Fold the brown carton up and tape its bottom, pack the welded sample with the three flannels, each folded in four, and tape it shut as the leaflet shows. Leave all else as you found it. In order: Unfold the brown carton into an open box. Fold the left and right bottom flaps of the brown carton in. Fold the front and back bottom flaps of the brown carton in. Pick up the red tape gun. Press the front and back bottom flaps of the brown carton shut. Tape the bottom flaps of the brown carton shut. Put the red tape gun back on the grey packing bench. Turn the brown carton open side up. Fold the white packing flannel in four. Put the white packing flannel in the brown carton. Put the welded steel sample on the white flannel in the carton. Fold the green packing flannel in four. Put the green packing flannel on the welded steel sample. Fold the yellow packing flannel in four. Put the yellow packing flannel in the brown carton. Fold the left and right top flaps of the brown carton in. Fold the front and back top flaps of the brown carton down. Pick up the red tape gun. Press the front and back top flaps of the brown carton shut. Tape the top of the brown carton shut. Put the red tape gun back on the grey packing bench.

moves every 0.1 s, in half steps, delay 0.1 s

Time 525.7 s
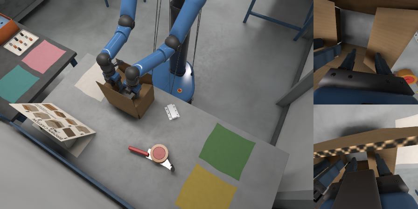C565 R423767405510599487415515551057e441719488 L447767390484599503585516449056e510721446

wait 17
R501500498498500496500 L499500502501500503500
R504492498494500494500 L496494502503500507500
R504482498491502492500 L496484502503498511500
R503474499489502491500 L498474503503498514500
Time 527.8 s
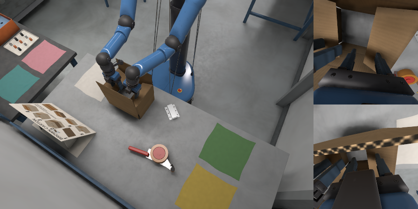C565 R424766404512598486415518550057e440719488 L447766390482598503584517449056e511722447

R499466502490500494500 L502466501502498513500
R493462503490500496500 L507462497499498509500
R489462507493502500500 L511462493497500505500
R485462509498502503500 L514462492494500501500
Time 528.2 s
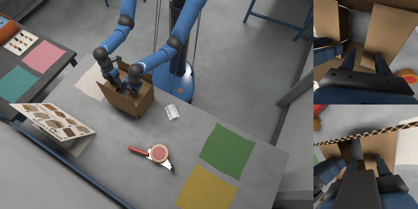C565 R424759404516596478417526549057e439721491 L447759391473596504583525451056e513723447

R485462509500500504500 L515462491
R485462509501500506500 L516464489497500498500
R486468508501500506500 L515468491496500495500
R487472506501500506500 L514472492496500495500
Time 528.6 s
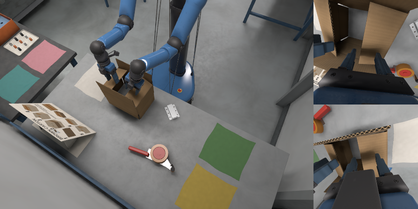C565 R421752406514596477417524550057e438721491 L449752389473596501583524450056e513723446

R489478507 L510478495
R494486506 L507486497498498499500
R498492503 L503492499
hold
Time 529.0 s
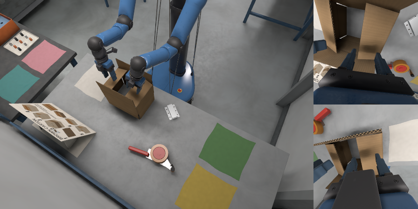C565 R418746407511597477416521550057e437720490 L452746387475597498584521450056e513722445

R500500500 L500500500
hold
hold
R503506499 L498506503
R507512497 L495512504502500501500
